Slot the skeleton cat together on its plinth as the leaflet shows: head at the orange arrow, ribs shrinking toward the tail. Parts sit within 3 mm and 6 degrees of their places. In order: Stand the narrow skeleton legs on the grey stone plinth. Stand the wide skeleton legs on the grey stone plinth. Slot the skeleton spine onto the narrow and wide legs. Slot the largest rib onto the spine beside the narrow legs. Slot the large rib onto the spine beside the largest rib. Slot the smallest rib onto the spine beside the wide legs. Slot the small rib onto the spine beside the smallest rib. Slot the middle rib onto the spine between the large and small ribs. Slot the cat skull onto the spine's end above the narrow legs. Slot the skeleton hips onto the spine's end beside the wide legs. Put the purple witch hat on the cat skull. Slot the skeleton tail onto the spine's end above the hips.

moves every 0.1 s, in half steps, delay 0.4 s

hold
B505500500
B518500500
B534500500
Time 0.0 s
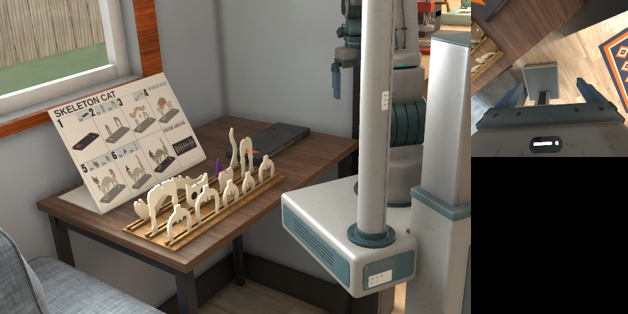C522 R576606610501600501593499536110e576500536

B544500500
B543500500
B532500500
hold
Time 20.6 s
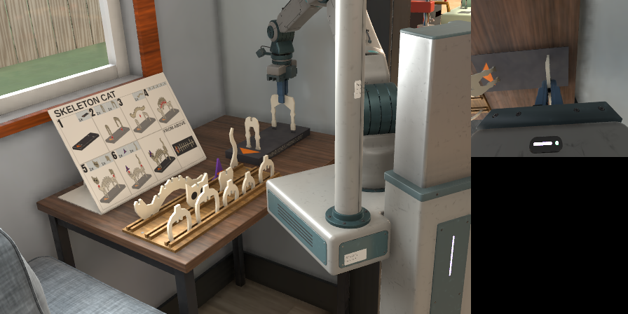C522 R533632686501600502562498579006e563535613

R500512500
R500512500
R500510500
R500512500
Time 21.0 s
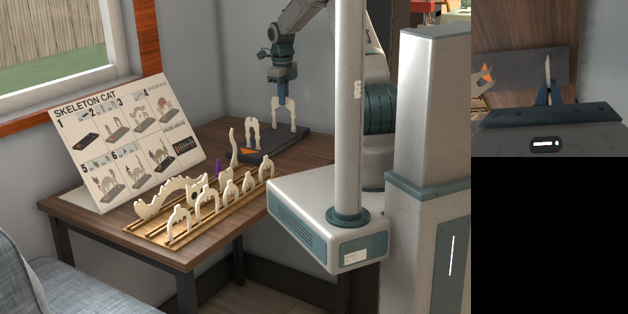C522 R533634686501600502562498579006e563536613

R500512500
R500512500
hold
hold
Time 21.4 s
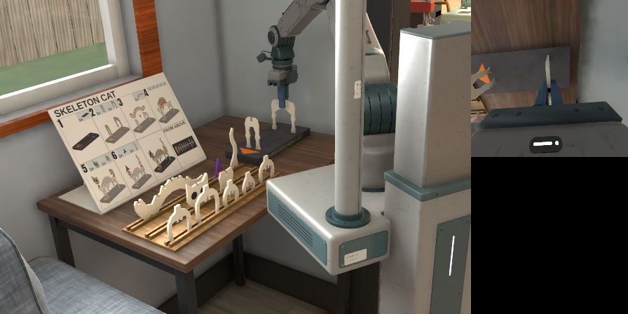C522 R533636686500600502562498579006e563537614

R500500500
hold
hold
hold
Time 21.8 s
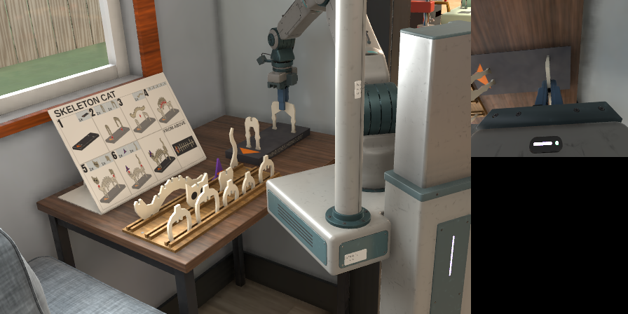C522 R533638686501600502562498579006e563537614

R500500500500500500512
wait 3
R500492500
R500474500
R495452495500506500500
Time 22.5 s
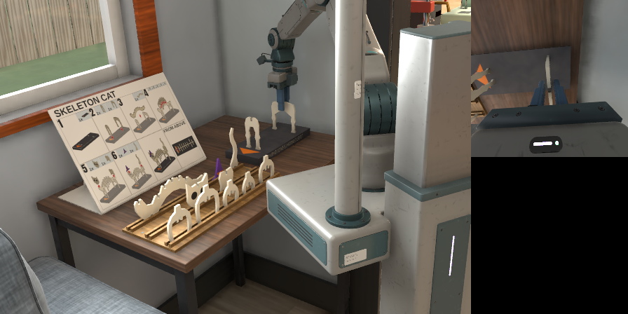C522 R533638686501600502562498579018e563537614

R486432478500514500500
R469430457500520500510
R454448434500526498500
R443472417498532498500
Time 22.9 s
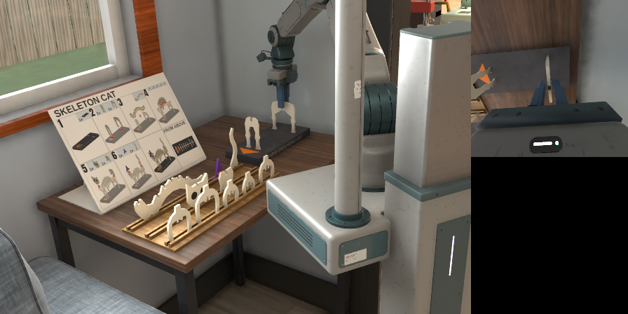C522 R533634686501600502562498578018e563536614

R438492410498534500500
R438502410498534500500
R438506410500534498500
R435506409500534498500
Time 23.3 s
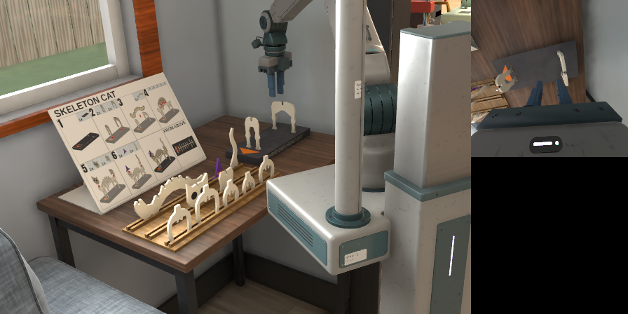C522 R525622676501600502574498567028e560527605

R435506409498534500500
R438508410498534500500
R438508410498534500500
R437508408500532500500
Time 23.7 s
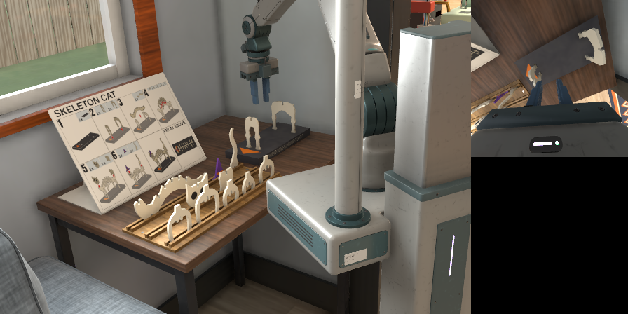C522 R512623657501600502589498546028e552519594

R438506410500532500500
R438508410498534500500
R435508409498534500500
R437508408500534500500
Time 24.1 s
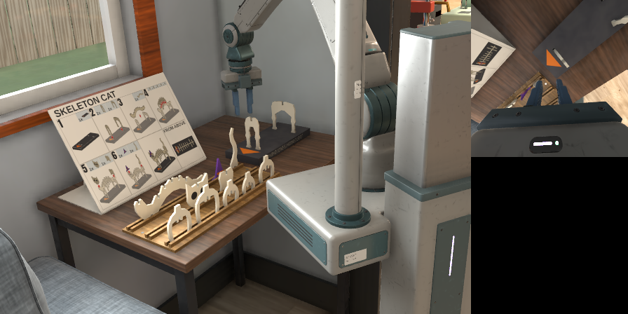C522 R498624638501600501597499523028e545515585

R438508410500534500500
R438508410500534500500
R438508410498534500500e468504472
R438508410498534500500
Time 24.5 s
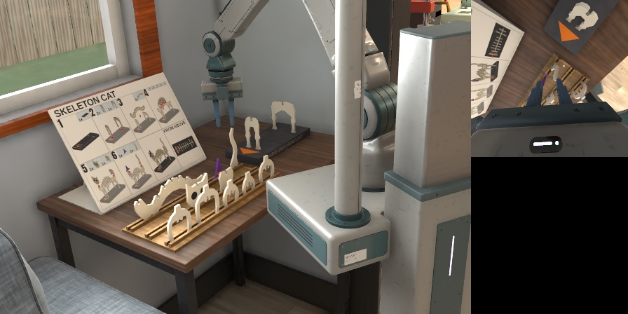C522 R484626619501600500600499499028e538513577

R438508410500534500500
R437510408500532500500
R438516412500532500500
R441528420500532500500
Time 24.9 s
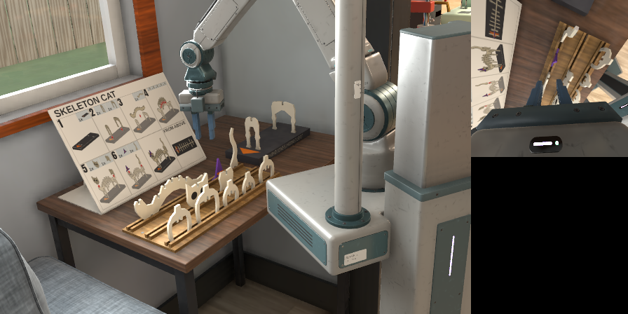C522 R472627603501600500597500477028e530513569

R452544430500528500500
R463554446500524500500
R480558469500518500500
R489552486500512502500
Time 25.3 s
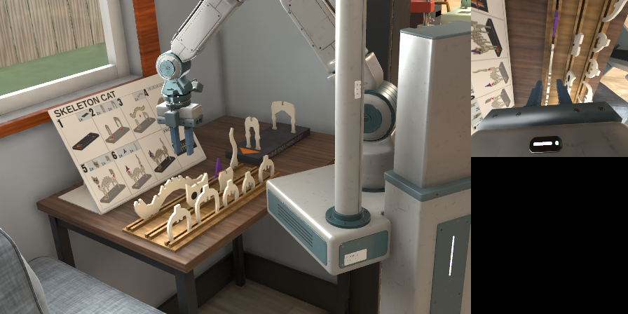C522 R457631582501600500588500452028e521515562

R497540496
R502528500
R502518500
R500510500
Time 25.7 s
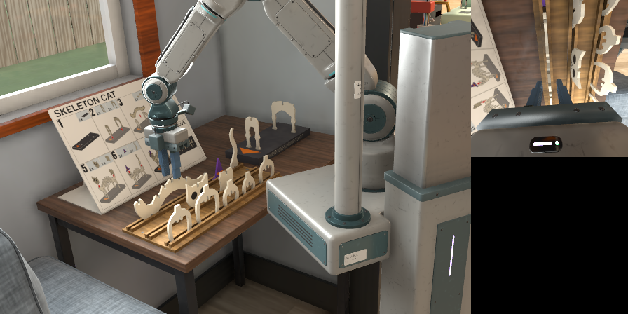C522 R449642572501600500579499439028e511522557

R500504500
hold
hold
R500500500500500500472
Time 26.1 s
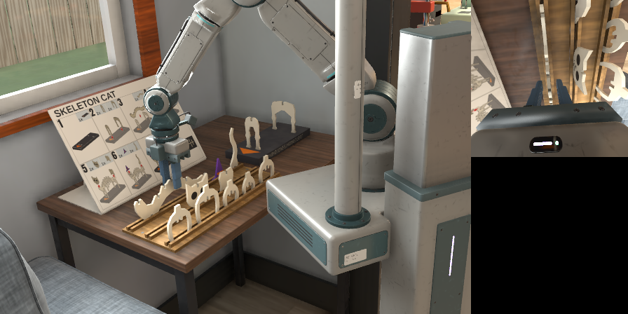C522 R449647572500600500578500438028e507525558

hold
hold
hold
R500498500
R500480500
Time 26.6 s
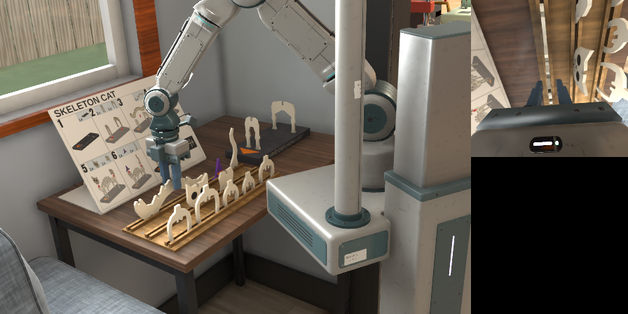C522 R449648572500600500578500438026e507525558

R500456500
R500428500
R500410502
R511402516
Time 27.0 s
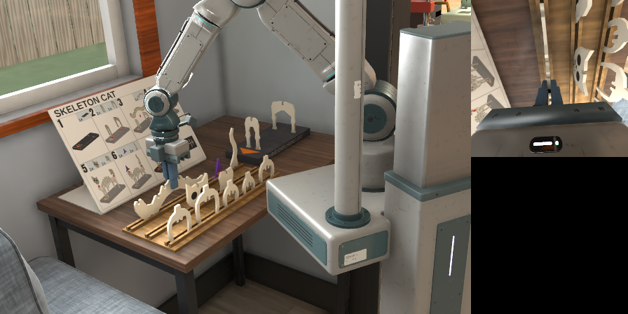C522 R449648572500600500578500438006e507525558

R523404536
R540422559
R552442575
R557460585
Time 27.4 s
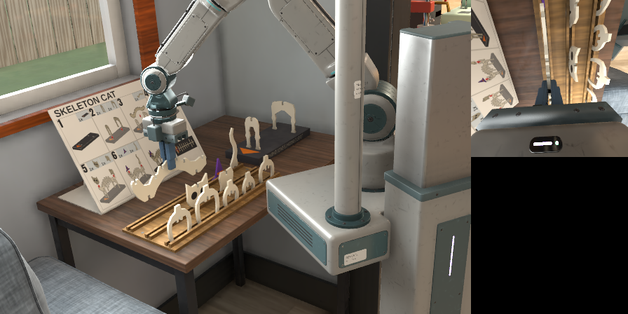C522 R449632572500600500578500438006e514519556

R561470590
R563476592
R563478592
R563478592
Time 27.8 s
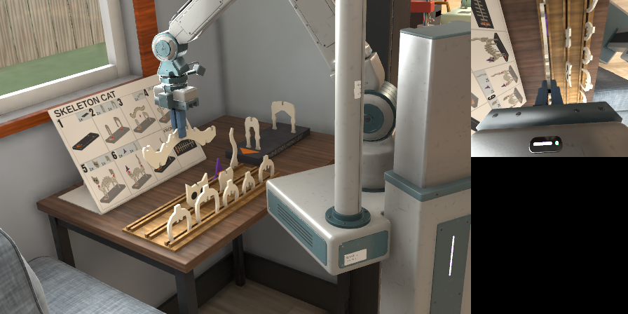C522 R459617585500600500578500437006e526512557

R563478592
R563478592
R563478592
R563478592
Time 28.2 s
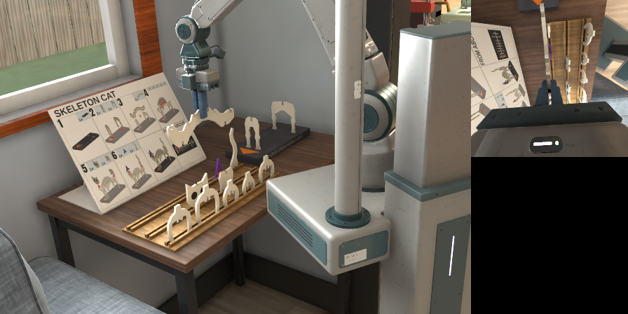C522 R472611604500600500578500437006e534509561

R563478592
R563478592
R561480592502498500500
R563480592
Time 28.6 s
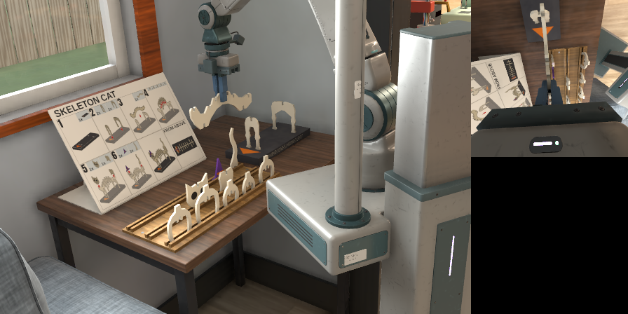C522 R484607621500600500578500437006e539508566

R563480592
R563486592
R562496590
R556520579e513526555
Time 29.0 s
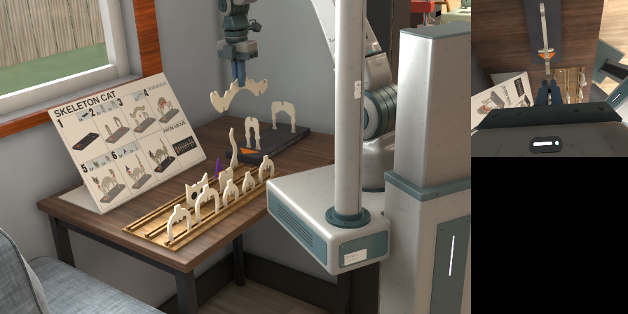C522 R499602642501600500579500438006e542510573

R545544564
R528558539
R511560516
R503548504
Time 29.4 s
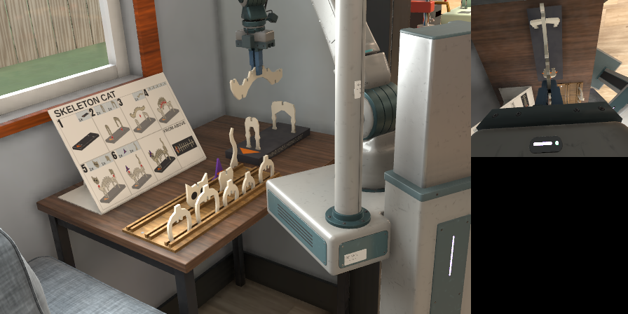C522 R513600661501600500579499438006e544514582

R500536500
R500524498
R500516498
hold
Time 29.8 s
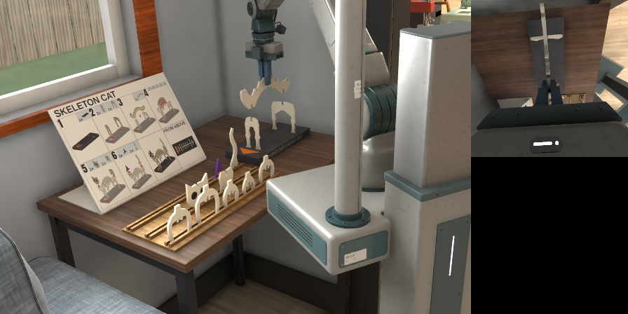C522 R518612668501600500579499438006e545519591

R500502500
hold
hold
hold
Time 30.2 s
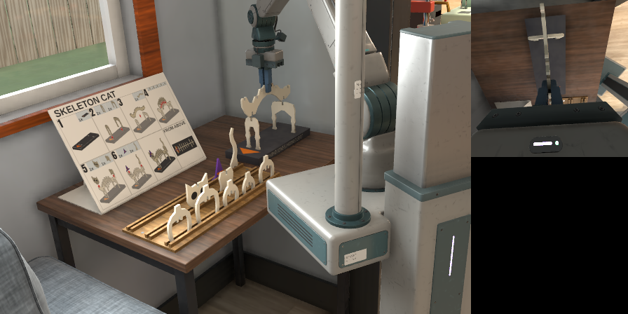C522 R518617668501600501579499438006e544520593

R500500500
R500502500
R500504500
R500508500
R500510500
R500510500
R500510500
R500512500
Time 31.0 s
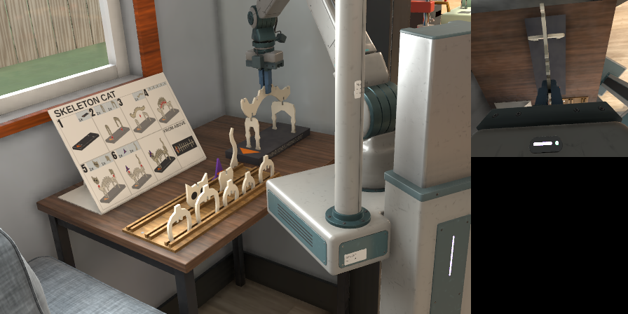C522 R518617668501600501579500438006e544521593

R500512500
R500512500
R500512500
R500512500
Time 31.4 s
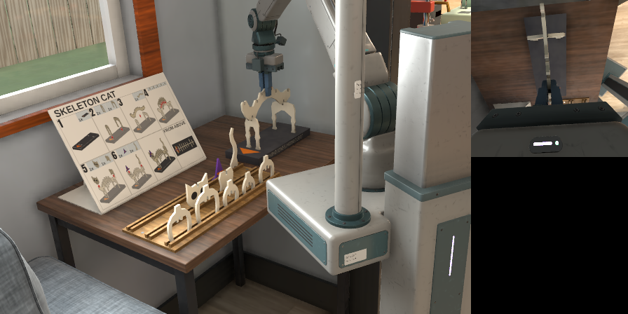C522 R518620668501600501579499438006e544521594

R500510500
R500510500
R500510500
hold
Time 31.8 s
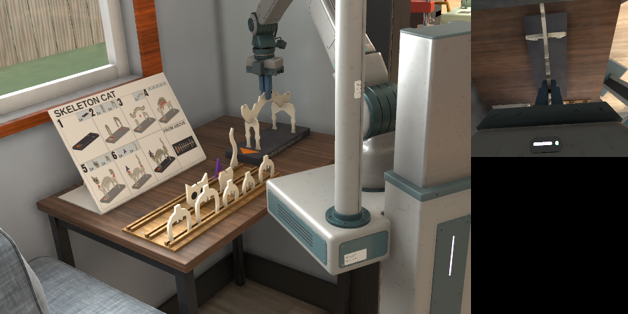C522 R518623668501600501579499438006e544522595

hold
R500500500
hold
hold
